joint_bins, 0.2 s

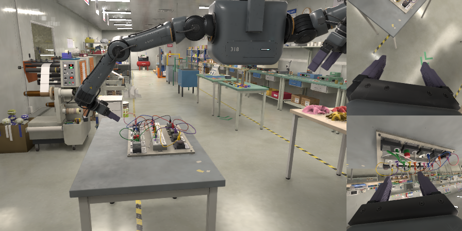R joints -5 80 -102 47 -43 70 -76, -193 -653 1040, -46 64 -61, -81 -59 0, 70. L joints 129 52 -116 127 -69 50 -156, 307 182 1352, -41 -29 -87, -57 82 0, 94. Torso joints 658. Base. Camera 1237 -397 1408, -97 5 -24, 5 100 1

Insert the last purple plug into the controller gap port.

done
